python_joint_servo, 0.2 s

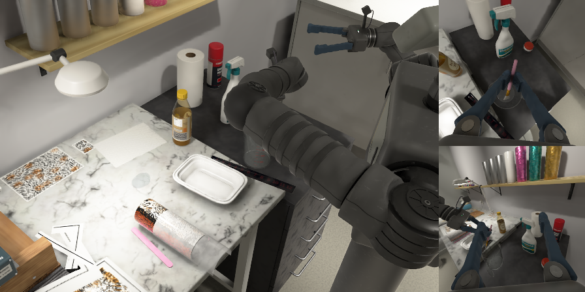R joints -36 33 72 113 -79 76 -79, 334 -575 404, 93 37 -7, 37 -93 5, 124. L joints 96 -21 -106 81 -134 51 -131, 431 -389 267, 35 -60 -72, -86 -50 0, 6. Camera 201 778 1047, 23 -72 -65, -93 -35 6
right.servo_j([-0.630, 0.582, 1.262, 1.968, -1.381, 1.335, -1.387])
right.gripper.move(0.124)
left.servo_j([1.677, -0.374, -1.858, 1.407, -2.344, 0.891, -2.283])
left.gripper.move(0.006)

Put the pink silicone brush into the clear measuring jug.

left.servo_j([1.598, -0.388, -1.910, 1.378, -2.424, 0.861, -2.239])
left.gripper.move(0.000)
